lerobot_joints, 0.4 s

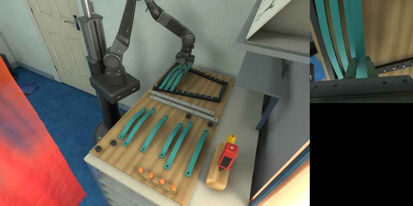R joints -49 32 92 0 57 122, 410 302 114, 0 0 -100, 95 30 0, 21. Torso joints 484. Base. Camera 1010 -538 745, -53 52 -67, 69 72 1
{"j1.pos": -49.0, "j2.pos": 31.6, "j3.pos": 91.6, "j4.pos": -0.2, "j5.pos": 56.9, "j6.pos": 121.6, "grip.pos": 19, "t1.pos": 483.9, "forward.pos": 0.0, "left.pos": 0.0, "turn_left.pos": 0.0}

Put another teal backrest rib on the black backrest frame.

{"j1.pos": -52.6, "j2.pos": 38.1, "j3.pos": 87.9, "j4.pos": 0.1, "j5.pos": 53.8, "j6.pos": 125.0, "grip.pos": 0, "t1.pos": 484.0, "forward.pos": 0.0, "left.pos": -0.1, "turn_left.pos": 0.0}
